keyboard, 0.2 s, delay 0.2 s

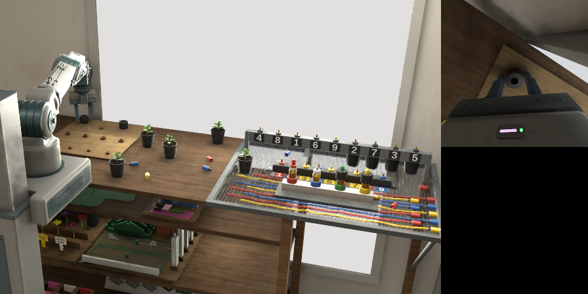R -571 930 2401, 1 100 0, 94 -1 35, 44. Base. Camera 962, 1 40 92, 100 -3 0

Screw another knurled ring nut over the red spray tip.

> r11 x18
